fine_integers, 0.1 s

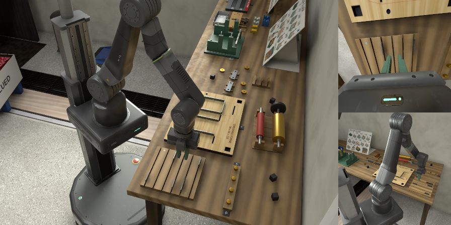R 468 53 51, -1 1 -100, 86 51 0, 18. Base. Camera 1048 -541 1039, -55 49 -68, 67 74 0
46787,5318,5147,-15570,-27163,-77,1752,0,0,0

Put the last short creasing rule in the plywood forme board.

50677,1792,5080,-15598,-27215,-32,1752,-18,-8,-1
